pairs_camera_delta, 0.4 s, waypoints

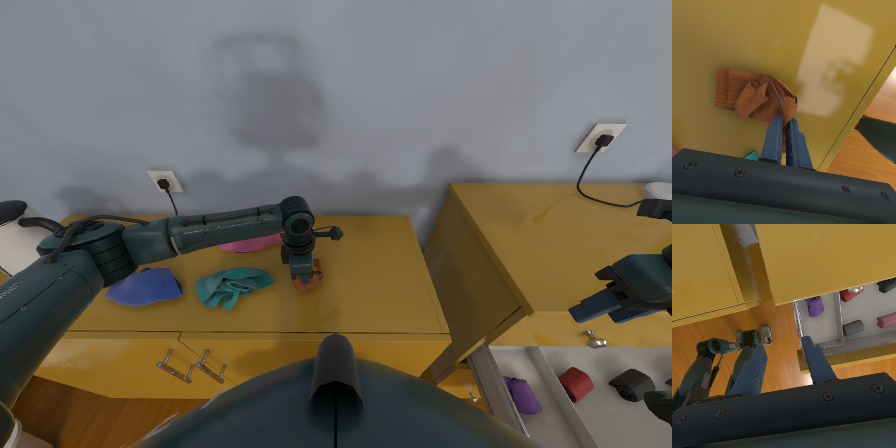R 383 129 324, 0 66 75, 100 0 -1, 45. L -78 137 579, 0 74 68, 10 67 -73, 7. Base. Head 0 43. Camera 797, 0 -73 -68

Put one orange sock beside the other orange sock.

R: position x=+0 y=+0 z=+0 | L: position x=+1 y=-29 z=+16 rotation rx=+0.4 ry=+1.8 rz=+1.7 grip=+1 | base forward=+0 left=+0 turn_left=+0.0 | head pan=+0.1 tilt=+0.0
